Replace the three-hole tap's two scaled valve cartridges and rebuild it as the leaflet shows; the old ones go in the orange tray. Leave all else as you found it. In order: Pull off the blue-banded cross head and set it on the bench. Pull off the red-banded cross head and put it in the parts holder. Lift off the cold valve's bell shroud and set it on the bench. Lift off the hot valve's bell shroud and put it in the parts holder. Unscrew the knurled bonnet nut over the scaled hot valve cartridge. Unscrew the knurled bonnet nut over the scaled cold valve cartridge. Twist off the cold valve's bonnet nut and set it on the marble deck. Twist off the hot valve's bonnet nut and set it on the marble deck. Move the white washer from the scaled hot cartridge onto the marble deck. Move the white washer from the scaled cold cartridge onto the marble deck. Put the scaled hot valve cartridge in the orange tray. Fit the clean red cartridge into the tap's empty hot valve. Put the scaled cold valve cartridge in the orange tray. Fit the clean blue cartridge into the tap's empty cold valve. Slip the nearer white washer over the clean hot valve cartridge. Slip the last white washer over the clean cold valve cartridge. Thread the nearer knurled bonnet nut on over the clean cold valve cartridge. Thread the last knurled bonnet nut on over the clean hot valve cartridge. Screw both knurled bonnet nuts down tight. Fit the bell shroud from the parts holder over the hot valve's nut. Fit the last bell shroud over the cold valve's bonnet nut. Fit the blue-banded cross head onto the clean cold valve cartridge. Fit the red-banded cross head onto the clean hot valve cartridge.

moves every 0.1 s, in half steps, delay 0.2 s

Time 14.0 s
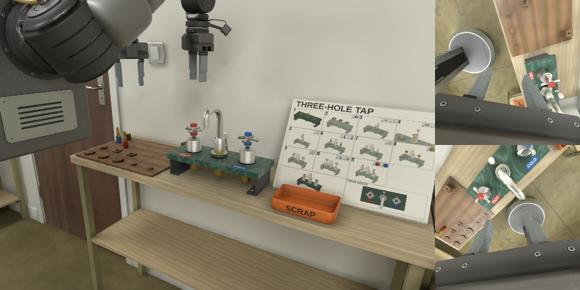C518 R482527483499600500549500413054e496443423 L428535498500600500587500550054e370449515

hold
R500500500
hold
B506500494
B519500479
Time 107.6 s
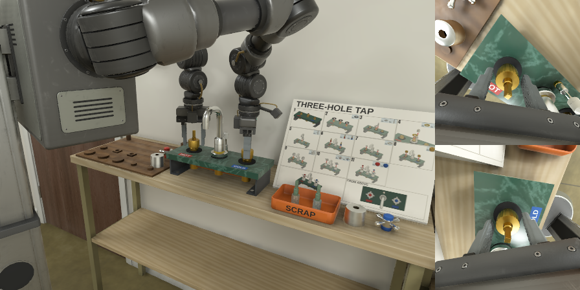C518 R521585481500600500508500400051e533480431 L477585506500600500598500518051e438486542

R500500500501378498500 L500500500500378500500
R500500500501378498500e501498498 L498500499499378502500e497516503
R498498499500378500500e504508498 L498500499499378502500
R498500499500380500500 L500500500500380500500
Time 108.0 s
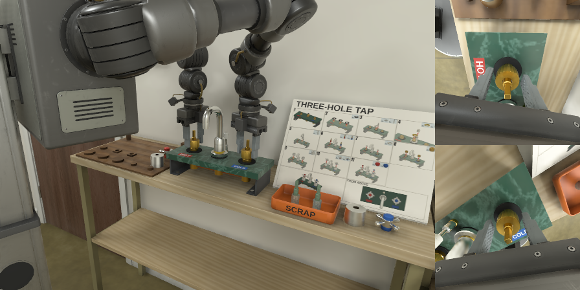C518 R521585481500600500582500442051e533480431 L477585506501600500548500588051e437490544

R501500498500386500460e497498503 L500500500500388500460
R500500500500426500460 L500500500500426500460
R499500502500472500460 L500500500500470500460
R500500500500496500460 L500500500500496500460
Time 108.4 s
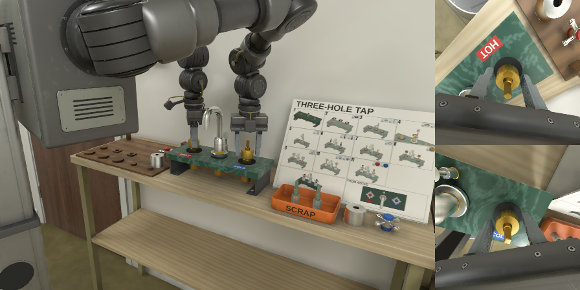C518 R521585481500600500598500520050e533480431 L477585506500600500470500595051e437493545

R500500500500500500490 L500500500500502500462
R500500500500500500490
R500500500500508500490 L500500500500508500500
R500500500500548500500 L500500500500548500500
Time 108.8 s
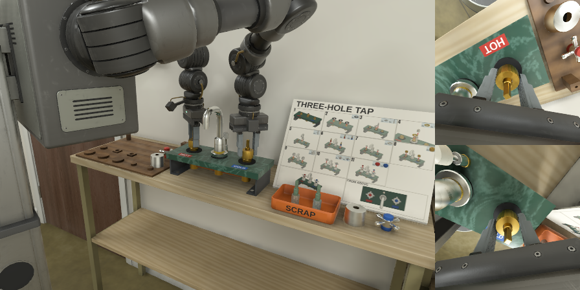C518 R521585481500600500597500525038e533480432 L477586506500600500465500594038e437493545

R500500500500592500500 L500500500500592500500
R500500500500616500500 L500500500500616500500e505476491
R500500500500622500500 L500500500500622500500
R500500500500620500500 L500500500500620500500
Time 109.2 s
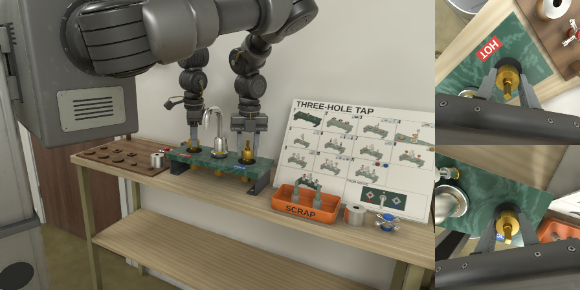C518 R521585481500600500596500471038e535484430 L477586506500600500519500598038e437491544

R499498502500622500500e511520491 L500500500500622500500
R499498502500622500500 L500500500500622500500
R499498502500622500500 L500500500500622500500e508474488
R499498502500622500500 L500498500501622498500
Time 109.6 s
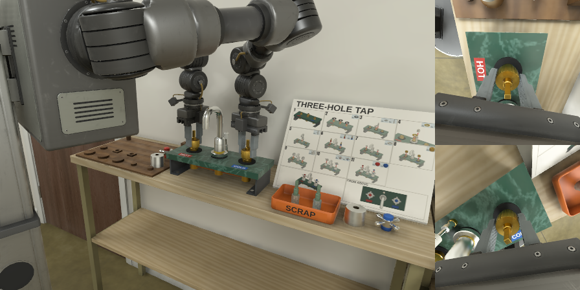C518 R521585481500600500549500413038e537489428 L477586506500600500581500558038e438487543

R499498502502622501500e504506495 L500498500501622498500
R499498502502620501500 L500498500500620500500
R499498502500622500500e499494502 L500498500500622500500
R499498502500622500500e499496502 L500498500500622500500
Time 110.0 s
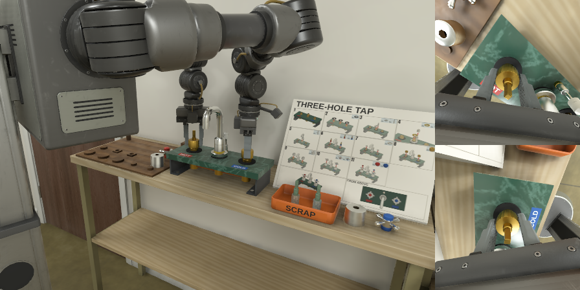C518 R521585480500600500465500406038e538492427 L477586506500600500597500475038e439482541

R499498502500622500500e499494502 L500498500501622498500
R499498502500622500500e500500500 L500498500501622498500
R499498502500616500513e500500500 L500498500500616500513
R499498502500574500500 L500498500500574500500
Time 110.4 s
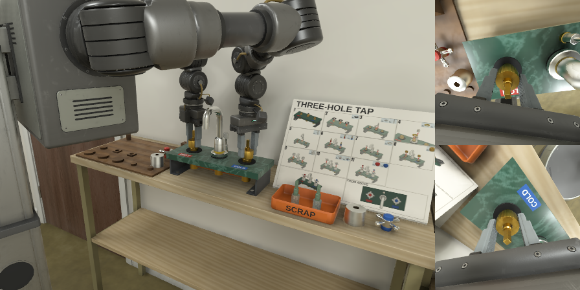C518 R521585480500600500406500466038e538492428 L477586506500600500544500410038e440478538

hold
R499500502500504500500 L500500500500504500500
R500500500500492500500 L500500500500492500500
R500500500500452500500 L500500500500452500500
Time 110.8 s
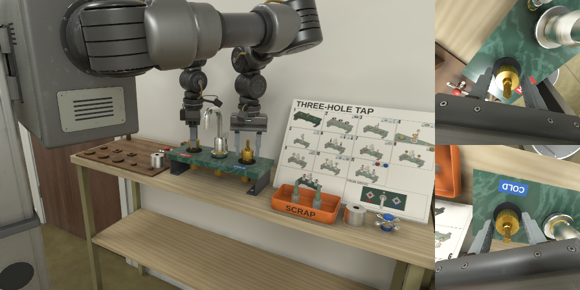C518 R521585481500600500400500510051e538492428 L477585506500600500501500400051e441476537

R500500500500406500500e495474503 L498500499500406500500e496512507
R500498500500384500500 L497500500500384500500
R500498500500380500500 L500500500500380500500
R500498500500378500500e491474508 L500500500500378500500
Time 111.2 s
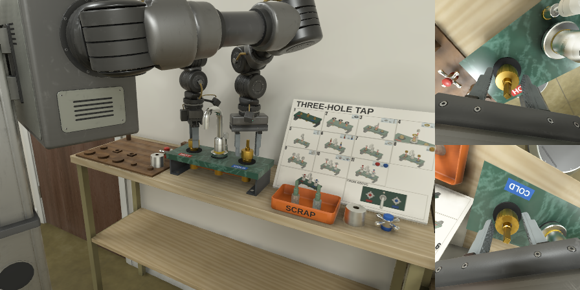C518 R521585481500600500406500466051e537489429 L477586506500600500543500410051e440479539

R500500500500378500500 L500500500500378500500
R500500500500380500500e488470508 L500500500500380500500e496520510
R498500499500380500500 L500500500500380500500
R500498500500378500500 L500500500500378500500
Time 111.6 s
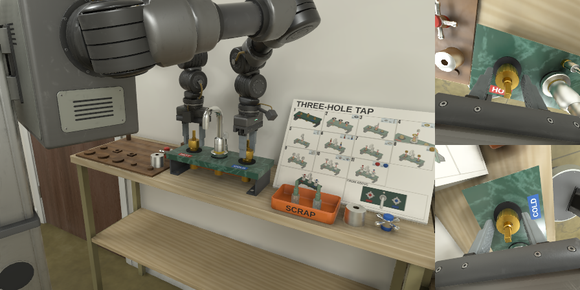C518 R521585481500600500465500406051e535483430 L477585506500600500597500475051e439484541

R500500500500380500500e496490502 L500500500500380500500e496518507
R499500502502378501500e501494496 L500500500500378500500
R498500499502378501500e501502498 L500500500500378500500
R501500498500380500500e503502497 L498500499500380500500
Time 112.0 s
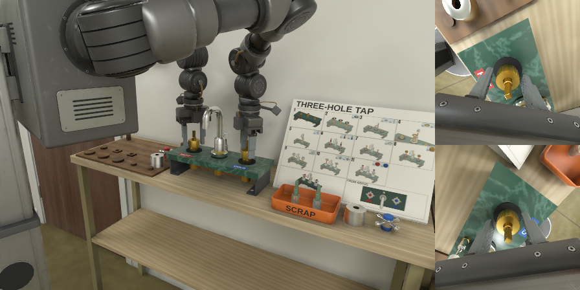C518 R521585481500600500550500413051e533480431 L477585506501600500581499558051e438488543

R500500500500378500500 L500500500500378500500
R500500500501380498500e500500500 L500500500500378500500
R499498502501388498460 L500500500500388500460
R498500499500428500460 L498500499500428500460
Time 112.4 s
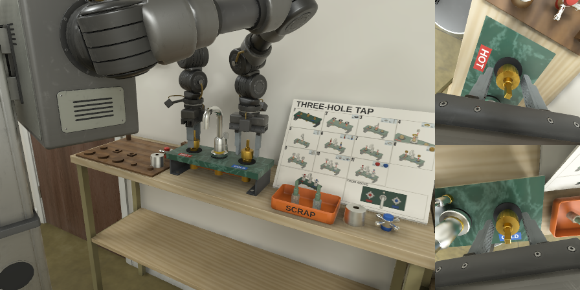C518 R521585481500600500598500482051e533480431 L477586506500600500507500600051e437492544

R500500500500470500460 L498500499498472499460
R501500498500496500490 L500498500498496499460
R501500498500500500490 L500500500500500500461
R501500498500502500490
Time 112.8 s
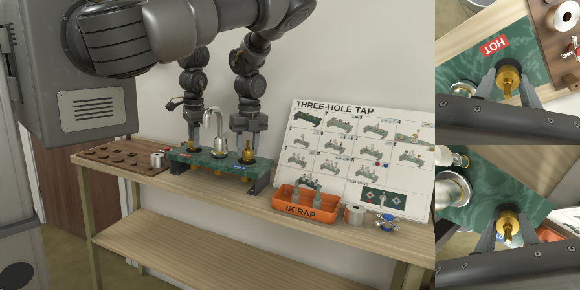C518 R521585481500600500597500526038e533479432 L477586506500600500464500593039e436494545

R501500498500508500500 L500500500500508500500
R500500500500548500500 L500500500500548500500e501484498
R500500500500594500500 L500500500500594500500
R498500499500616500500 L500500500500616500500
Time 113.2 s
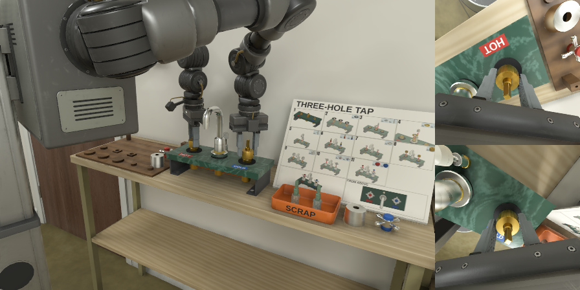C518 R521585481500600500598500520038e533480431 L477586506500600500470500595038e437493545

R498500499500622500500 L500500500500622500500
R498500499500622500500 L500498500500620500500e506476490
R498500499502620501500 L500498500500620500500
R497500500502620501500 L500498500500622500500
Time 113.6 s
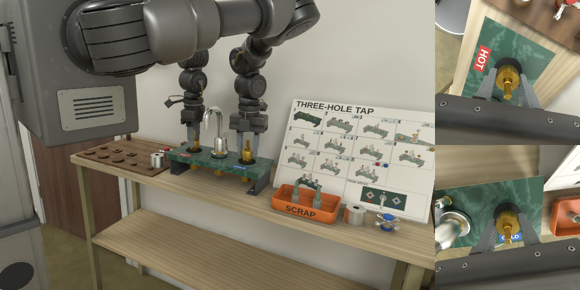C518 R521585481501600500574500433038e536486429 L477586506500600500558500581038e437489544

R497500500502620501500 L500498500500622500500
R497500500502620501500e510522495 L500498500501620498500e506474487
R497498500502620501500e503506497 L500498500501618498500
R496498502502620501500e501502498 L500498500501618498500
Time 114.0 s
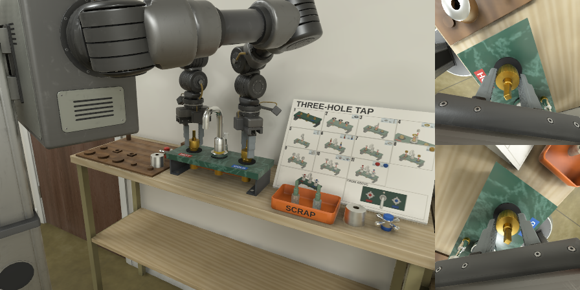C518 R521585481501600500496500400038e538492428 L477586506500600500600500506038e438485542

R496498502502618501500e503502497 L500498500501620498500
R497498503502620501500e503502497 L500498500501622498500
R497498503502622501500e501498498 L500498500501622498500
R497498503502622501500e501500498 L500498500500622500500
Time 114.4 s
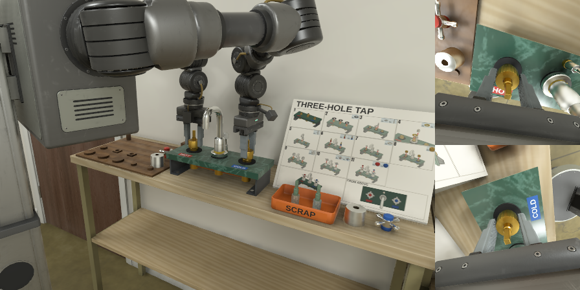C518 R521585480500600499429500430038e538492428 L477586506500600500577500437038e440480539

R497498503503614500500 L500498500500614500500
R499498504501572498500 L500498500500572500500
R499498504500530500500 L500498500500530500500
hold
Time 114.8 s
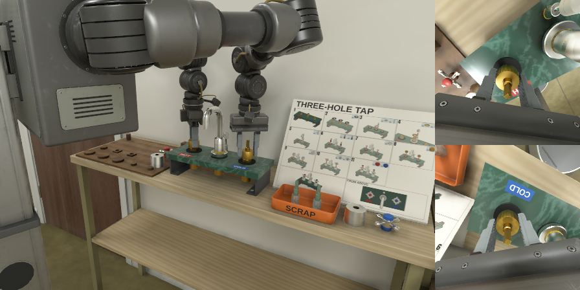C518 R521585480500600500400500504038e538494427 L477586506500600500507500400038e441476537

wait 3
L500496500
hold
hold
R499498504503498500513 L500496500500500500513
hold
hold
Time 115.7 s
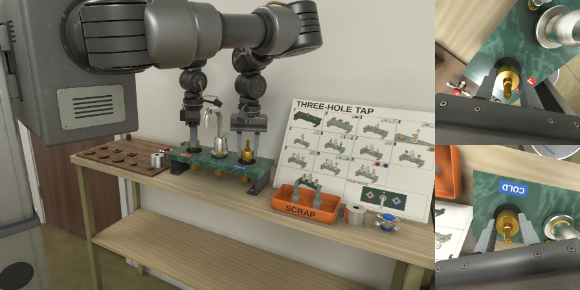C518 R521585480500600499400500510038e538494427 L477586506500600500501500400038e441476537

R500500500500500500500
hold
hold
R500500500500474500500e496480505 L500500500500474500500
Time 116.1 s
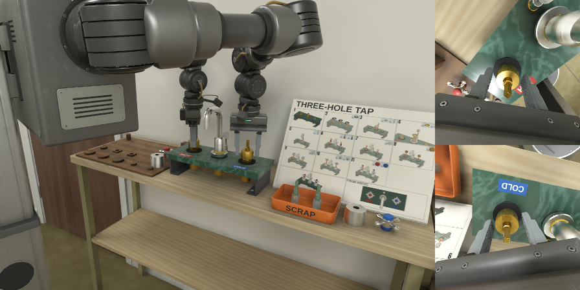C518 R521585481500600500400500510051e539494427 L477585506500600500501500400051e441476537

R500498500500426500500e491460508 L500500500500428500500
R500498500500392500500 L498500499500392500500
R498500499500382500500 L497500500500382500500
R500498500500380500500 L500498500500380500500e495516512
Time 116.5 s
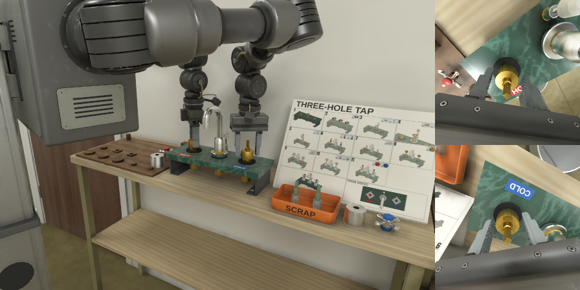C518 R521586481500600500406500466051e537489428 L477585506500600500544500410051e440479539

R500500500500378500500 L500500500500378500500
R500498500501378498500 L500500500500378500500
R500500500501378498500 L499502502500378500500e495522509
R499498502500380500500 L500500500500380500500
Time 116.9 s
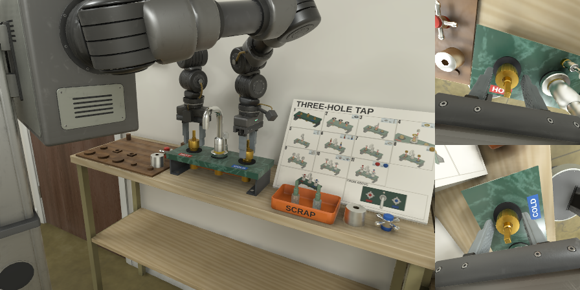C518 R521585481500600500466500406051e535484430 L477585506500600500597500476051e439483541

R500498500500380500500 L500500500500380500500
R501500498500378500500e497492503 L500500500500378500500e495518506
R500500500500378500500e500498500 L500500500500378500500
R500500500500378500500e501500498 L501500498500378500500
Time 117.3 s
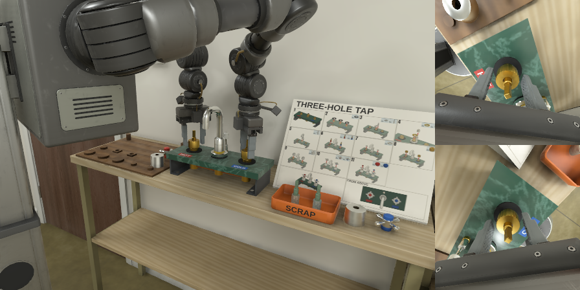C518 R521585481500600500549500413051e533480431 L477585506500600500581500558051e438487543

R500500500501380498500e500498500 L501500498500380500500
R498500499500378500500e503502497 L498500499500378500500
R500500500500378500500 L498498499500378500500
R500500500500404500460e500500500 L500500500500404500460
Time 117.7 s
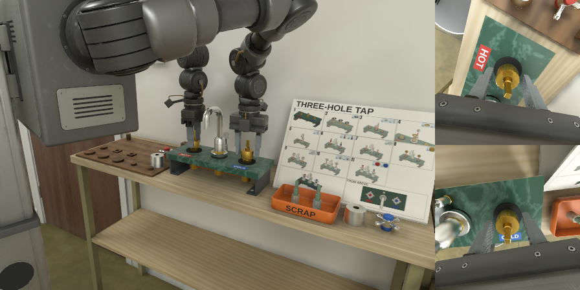C518 R521585481500600500598500482051e533480431 L477585506500600501507499600051e437491544

R499498502500450500460 L499500502500450500460
R498500499500488500460 L500500500500488500460
R500500500500500500460 L500500500500500500460
R500500500500500500490 L500500500500500500462
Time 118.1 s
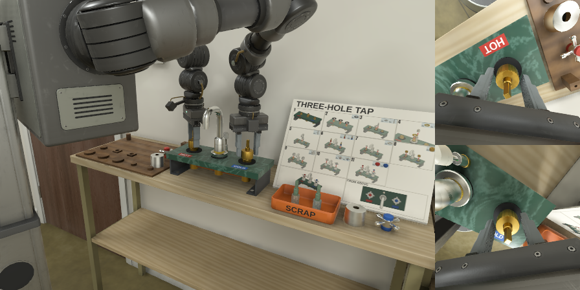C518 R521585481500600500597500525039e533480432 L477585506500600501464500593038e437493545

R500500500500500500490
R500500500500526500490 L500500500500526500500
R500500500500574500500 L500500500500574500500
R500500500500608500500 L500500500500608500500e501480498
